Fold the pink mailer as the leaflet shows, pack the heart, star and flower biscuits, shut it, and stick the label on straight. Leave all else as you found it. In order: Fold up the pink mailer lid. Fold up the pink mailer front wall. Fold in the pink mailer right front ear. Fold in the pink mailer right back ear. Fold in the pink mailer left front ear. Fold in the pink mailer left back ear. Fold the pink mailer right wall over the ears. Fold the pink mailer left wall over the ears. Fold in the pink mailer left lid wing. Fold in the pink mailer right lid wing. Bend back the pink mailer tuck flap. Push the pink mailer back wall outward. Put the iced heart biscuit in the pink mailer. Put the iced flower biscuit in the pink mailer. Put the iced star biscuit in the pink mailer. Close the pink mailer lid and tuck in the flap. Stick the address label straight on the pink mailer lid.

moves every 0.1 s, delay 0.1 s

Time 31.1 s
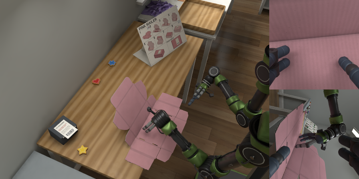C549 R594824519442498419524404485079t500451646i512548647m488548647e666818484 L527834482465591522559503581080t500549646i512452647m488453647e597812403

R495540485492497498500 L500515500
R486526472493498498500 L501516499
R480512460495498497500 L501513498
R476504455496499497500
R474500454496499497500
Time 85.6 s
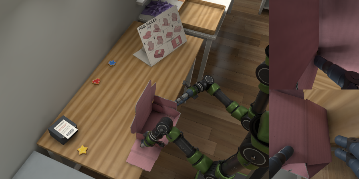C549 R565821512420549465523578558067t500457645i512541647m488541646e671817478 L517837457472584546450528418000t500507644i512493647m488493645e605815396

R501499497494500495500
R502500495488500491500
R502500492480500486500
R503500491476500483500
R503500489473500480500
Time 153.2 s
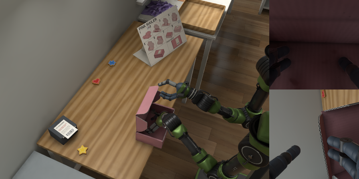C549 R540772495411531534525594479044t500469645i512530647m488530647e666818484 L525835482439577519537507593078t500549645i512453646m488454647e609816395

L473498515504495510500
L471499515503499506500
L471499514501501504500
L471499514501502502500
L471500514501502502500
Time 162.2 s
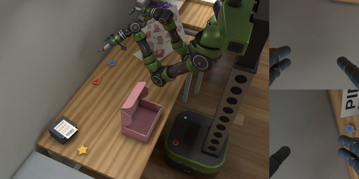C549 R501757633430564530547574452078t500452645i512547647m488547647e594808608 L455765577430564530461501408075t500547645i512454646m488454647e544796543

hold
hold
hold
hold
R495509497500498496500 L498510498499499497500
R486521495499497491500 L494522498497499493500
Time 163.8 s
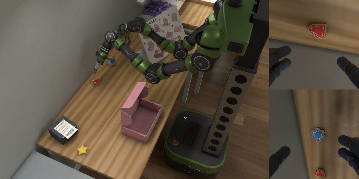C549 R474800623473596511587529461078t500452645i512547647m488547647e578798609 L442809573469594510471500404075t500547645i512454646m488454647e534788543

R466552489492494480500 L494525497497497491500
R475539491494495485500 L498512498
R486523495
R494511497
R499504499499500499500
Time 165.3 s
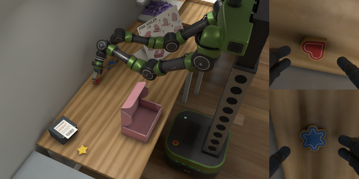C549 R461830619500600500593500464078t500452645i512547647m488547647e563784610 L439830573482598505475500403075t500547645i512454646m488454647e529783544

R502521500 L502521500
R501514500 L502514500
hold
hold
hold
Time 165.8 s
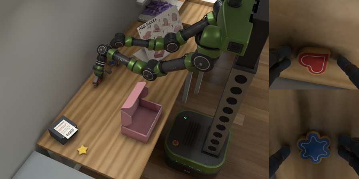C549 R460838620500600500593500463078t500452645i512547647m488547647e564785610 L439838573482598505475500403075t500547645i512454646m488454647e529783544

hold
Rt500506500i500495500m500495500 Lt500494500i500505500m500505500
hold
hold
Rt500505500i500495500m500495500 Lt500495500i500505500m500505500
Rt500505500i500495500m500495500 Lt500495501i500505501m500505500
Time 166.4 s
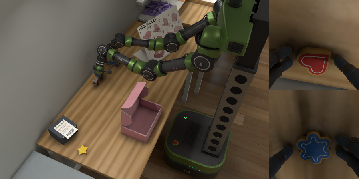C549 R460839620500600500593500463069t500457645i512543647m488543647e564785610 L439838573482598505475500403067t500542645i512457646m488458647e529783544

Rt500505500i500495500m500495500 Lt500495501i500505501m500505500
Rt500505500i500495500m500495500 Lt500495500i500505500m500505500
Rt500505500i500495500m500495500 Lt500495500i500505500m500505500
Rt500505500i500495500m500495500 Lt500495500i500505500m500505500
Rt500505500i500495500m500495500 Lt500495500i500505500m500505500
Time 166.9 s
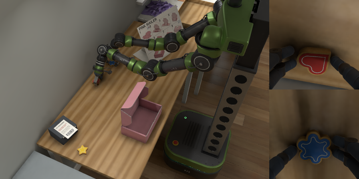C549 R460839620500600500593500463056t500464645i512537647m488537647e564785610 L439838573482598505475500403055t500535646i512460647m488465647e529783544

Rt500500501i500495500m500499500 Lt500498500i500505500m500505500
Rt500502500i500498500m500498500 Lt500500499i500505500m500501500
Rt500506499i500496499m500496499 Li500505500
Rt500508498m500495499 Li500505500
Rt500508498i500495499m500494499 Li500505500
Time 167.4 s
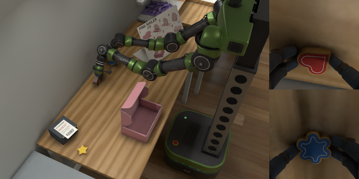C549 R460839620500600500593500463051t500466646i512534647m488534647e564785610 L439838573482598505475500403050t500533645i512464647m488466647e529783544

Li500505500
Ri500494499 Lt500500501i500505500
Rt500506499 Li500505500
Li500505500
Li500505500
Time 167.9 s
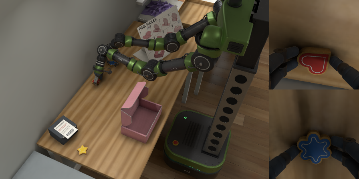C549 R460839620500600500593500463050t500467645i512534647m488534647e564785610 L439838573482598505475500403049t500534646i512468647m488467647e529783544

Li500505500
Li500505500
Li500501500
Lt500495498i500503499m500504499
Lt500491498i500505499m500506499
Lt500492498
Li500506499m500506499
hold
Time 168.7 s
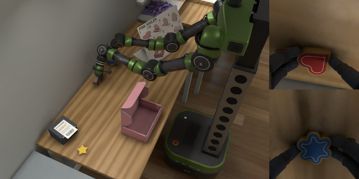C549 R460839620500600500593500463050t500467645i512534647m488534647e564785610 L439838573482598505475500403045t500531645i512470646m488467647e529783544

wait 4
R502488500
R502475500 L501498499
R502457500 L501488499
R504444501500501501500 L501474500
R511433505500503503500 L501455500500501501500
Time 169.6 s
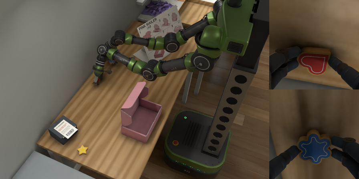C549 R461831620500600500593501463050t500467645i512534647m488534647e564785610 L439837573482598505475500403045t500531645i512470646m488467647e529784543

R520428509500505506500 L505441500500503501500
R529427513500507508500 L514435500501510503500
R535429515500508510500 L524433500502518505500
R539430517500509511500 L534433500502525507500
R542431518500510512500 L540431500501530509500
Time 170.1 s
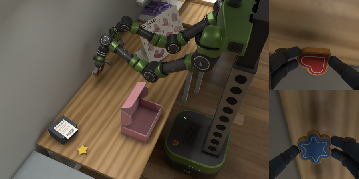C549 R469803624490599500589509456050t500467645i512534647m488534647e567788611 L443814573479597509464500407045t500531645i512470646m488467647e531786543

R544432520499511514500 L544429500499533511500
R546435521499512514500 L546428500497533513500
R548437522498513515500 L546428500495532515500
R550439523498513516500 L546428500494531517500
R551444523498513517500 L544430500492529518500
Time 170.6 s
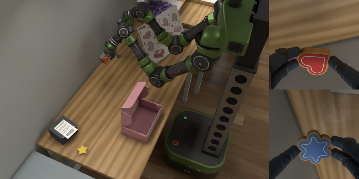C549 R485777632471596502578525443050t500467645i512534647m488534647e572793614 L460787574469593517429489431045t500531645i512470646m488467647e541795541

R550450522498512516500 L542435499492526518500
R544462520498511514500 L535446500492520515500
R536473516498509512500 L527459500494515512500
R523485510 L517474500496509508500
R512493505499503504500
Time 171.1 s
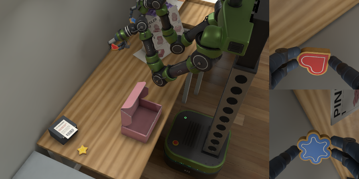C549 R502761640452588504563537432050t500467645i512534647m488534647e576795619 L473764574456587520416467457045t500531645i512470646m488467647e546796544

R505497502
hold
hold
hold
B499502500
B496507500
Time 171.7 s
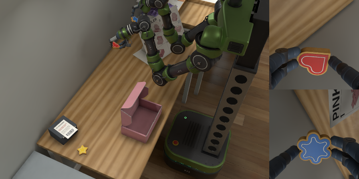C549 R503760641451587505561538430050t500467645i512534647m488534647e577796619 L474762574454586520416464460045t500531645i512470646m488467647e546796545

B492514500
B487522499
B482530499
B478537499
B475543500
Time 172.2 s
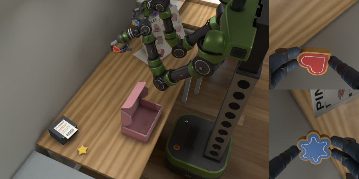C549 R505760629451587504561538430050t500467645i512534647m488534647e578796609 L476762563454587520416464460045t500531645i512470646m488467647e548796535

B473548499
B470552499
B468556499
Lt500495500i500506499 B466559499
B465561499
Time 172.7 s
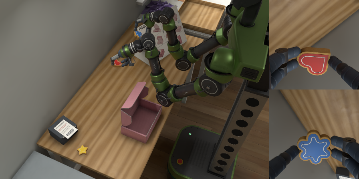C549 R509760598451587505560538430050t500467645i512534647m488534647e582796579 L480762532454587520416464460045t500531645i512470646m488467647e551796505

B464561499
B465561499
B466560499
B467558499
B468555499
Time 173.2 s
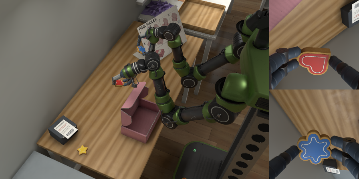C549 R514760560451587505560538430050t500467645i512534647m488534647e586796542 L484762494454586520415464460045t500532646i512471646m488468647e555796468

B470550499
B473545499
B477540499
B481534499
B485527500
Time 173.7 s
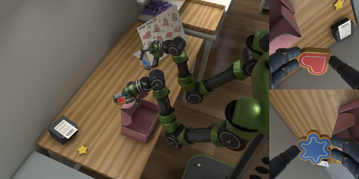C549 R517759530451587506560538430050t500467645i512534647m488534647e590796508 L488762464454586521415464461045t500532646i512471646m488468647e559796434

B489519500
B493512500
hold
hold
hold
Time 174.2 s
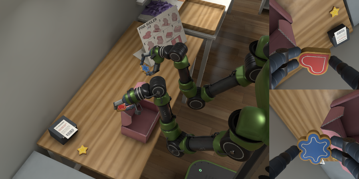C549 R518760523451587505560538430050t500467645i512534647m488534647e591796501 L488762457454586521415464461045t500532646i512471646m488468647e560796427

hold
hold
R503500498 L502500498
R508508501500501499500 L506508498499501499500
R514520504499501497500 L512519497497503498500
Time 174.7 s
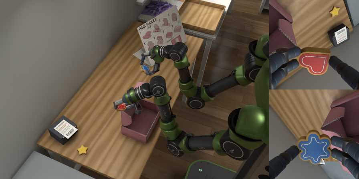C549 R518760524451587505560538429050t500467645i512534647m488534647e591796501 L488762458454586521415464461045t500532646i512471646m488468647e560796427

R524535507498502495500 L520535495495505496500
R533547509498503493500 L528547493494507494500
R540556511498504491500 L533557492493509493500
R544561512497505490500 L537562491492510492500
R545564512496505490500 L538565490492510491500
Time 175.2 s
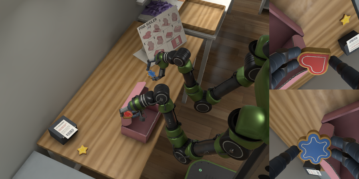C549 R529776527458591505560532427050t500467645i512534647m488534647e603804501 L497778456461591518410468470045t500532646i512471646m488468647e569804421

R545564513496505491500 L538566490492510491500
R544563512496504491500 L538567490492510491500
R541559511496504491500 L537565495492510491500
R535549509497504493500 L533552516495510491500
R526537507497503494500 L527536539499510492500
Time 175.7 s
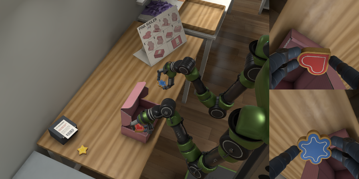C549 R546800533470595502559520422050t500467645i512534647m488534647e626814498 L512804453475596512404477486045t500532646i512471646m488468647e586814407

R516523504 L521522559502510492500
L517513570504510493500
R504504501 L515508574504510494500
L515506575505510494500
L515505572505509494500
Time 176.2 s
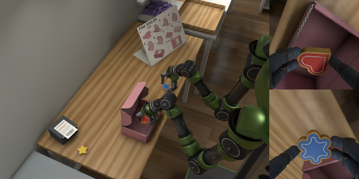C549 R551808534474597501558516420050t500467645i512534647m488534647e634816496 L519813477486598516401486499045t500532646i512471646m488468647e587813412

L514505567505508494500
R501499499 L511504555504507495500
L508503542503505497500
L505501525502503498500
L504500512
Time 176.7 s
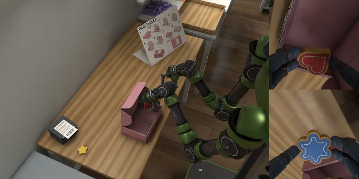C549 R551808534474597501558516420050t500467645i512534647m488534647e634816496 L524815500495597522401493508045t500532646i512471646m488468647e583808424

hold
hold
hold
hold
L496509501499501498500
L492520503498502495500
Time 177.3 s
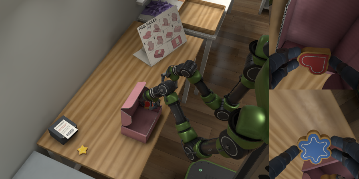C549 R551808534474597501558516420050t500467645i512534647m488534647e634816496 L524815503495597523401493509045t500532646i512471646m488468647e583807426

L488533504497502493500
L488540504496502492500
L491543504497502492500
L495541502497501494500
L498534501499501496500
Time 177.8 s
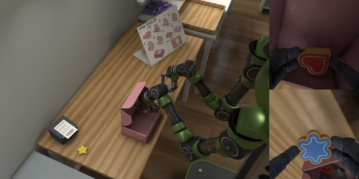C549 R551808534474597501558516420050t500467645i512534647m488534647e634816496 L520830504506598518401504512045t500532646i512471646m488468647e580806426

L500526499
L500516499
hold
hold
hold
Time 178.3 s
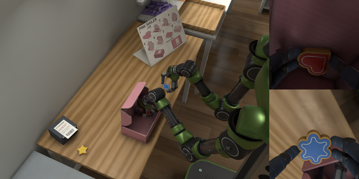C549 R551808534474597501558516420050t500467645i512534647m488534647e634816496 L520837505508598518401506512045t500532646i512471646m488468647e580807425

hold
Lt500497499i500502499m500503499
Lt500501500i500501500m500501500
Lt500502500i500498500m500498500
Lt500503500i500497500m500497500
Lt500504500i500496500m500496500
Lt500509500i500492500m500492500
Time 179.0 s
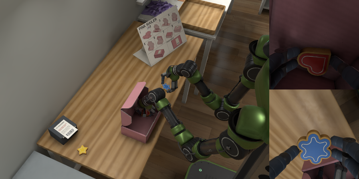C549 R551808534474597501558516420050t500467645i512534647m488534647e634816496 L520837505508598518401506512049t500534646i512468646m488466647e580807425

Lt500514500i500488500m500491500
Lt500514499i500490500
Lt500511499
Lt500507499
hold
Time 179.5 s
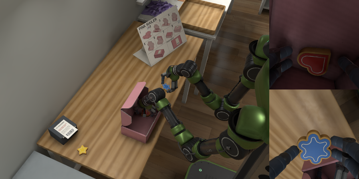C549 R551808534474597501558516420050t500467645i512534647m488534647e634816496 L520837505508598518401506512075t500549645i512457646m488457647e580807425

Lt500500501
Lt500495501
Lt500494501
L501494499t500494500
L501484499500500501500t500495500
L502471499501499503500t500498500
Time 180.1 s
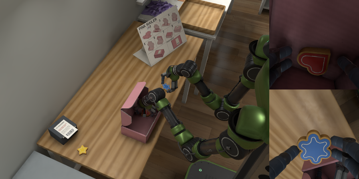C549 R551808534474597501558516420050t500467645i512534647m488534647e634816496 L520837504508598518401506512073t500546646i512456646m488457647e580807425

L504460498502499504500
L507452492503498507500t500501500
L512447482504497510500
L510453465503495511500
L503466447500493510500
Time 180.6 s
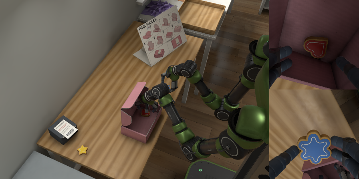C549 R551808534474597501558516420050t500467645i512534647m488534647e634816496 L521822503501598521401499510071t500545645i512456646m488457647e581807425

R498500493501500500500 L495479432497492509500
R494501482502501499500 L489487424496491507500
R488502467504502498500 L487491421495490506500
R482504450505503497500 L486492420495490506500
R475504438507501497500 L482493422495490506500
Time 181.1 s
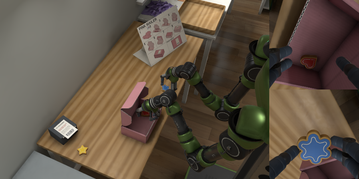C549 R550809530475597502557517420050t500467645i512534647m488534647e634816495 L520813478487597518401487500071t500545645i512456646m488457647e586812413

R468504432507499497500 L475495427495490505500
R461503431506495498500 L461498441497489503500
R455504434503492497500 L445503460498490500500
R449506440501489496500 L432506476500490498500
R446509448499488494500 L424508486501490497500
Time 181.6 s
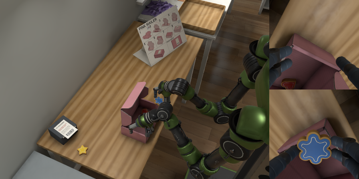C549 R537811505479597510560521423050t500467645i512534647m488534647e627815489 L508812452480597511403481487071t500545645i512456646m488457647e587815404

R450511458498489493500 L421508489501490496500
R459510468498491493500 L420508490502490496500
R472507479498493495500 L420508490503489496500
R484504488499496497500 L420508491504489496500
L420508491504489496500
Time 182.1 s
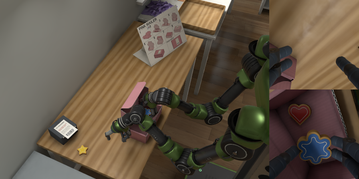C549 R519815489486599507571515432050t500467645i512534647m488534647e611809484 L478815447485598510404488474071t500545645i512456646m488457647e568807410

L420508491504489496500
L422508492505489496500
L425507492505489496500
L435506493505490497500
L448504494504492497500
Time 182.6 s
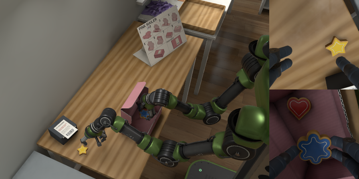C549 R517815487487599506573513433050t500467645i512534647m488534647e610808483 L444819442490598514409497458071t500545645i512456646m488457647e541788412

L465503496503494499500
L481501499
hold
hold
L501499501500500500500
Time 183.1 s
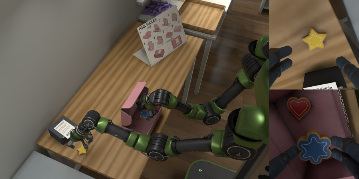C549 R517815487487599506573514433050t500467645i512534647m488534647e610808483 L432821441491598517412500452071t500545645i512456646m488457647e534780413

hold
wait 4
R502499501 L501498501
L501498502
hold
hold
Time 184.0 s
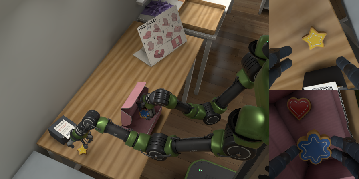C549 R517815488487599506573513433050t500467645i512534647m488534647e610808483 L432821441491598517412500452071t500545645i512456646m488457647e533780413

R501499501
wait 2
R497510503499500497500 L502506499
R492521505497500495500 L503514499
R489533506496500492500 L503525498
R489540506496500492500 L503532499
